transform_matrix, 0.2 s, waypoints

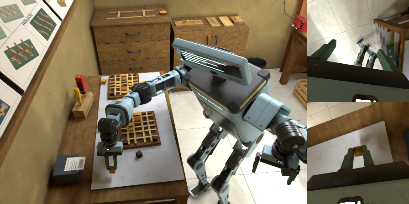R 715 -67 84, 20 28 -94, 82 -57 0, 24. L 300 440 249, 0 -1 -100, 47 -88 1, 110. Base. Camera 956 653 1057, -44 -64 -63, -81 58 -3
right matrix: 0.537 0.819 0.201 0.715 0.770 -0.574 0.279 -0.067 0.344 0.005 -0.939 0.084; gripper: 0.024
left matrix: 0.882 0.470 0.001 0.300 0.470 -0.882 -0.006 0.440 -0.002 0.006 -1.000 0.249; gripper: 0.110
base: 0.000 0.000 0.000

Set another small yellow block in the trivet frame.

right matrix: 0.528 0.826 0.198 0.690 0.777 -0.563 0.282 -0.080 0.344 0.005 -0.939 0.104; gripper: 0.014
left matrix: 0.882 0.470 0.002 0.299 0.470 -0.882 -0.005 0.440 -0.001 0.006 -1.000 0.249
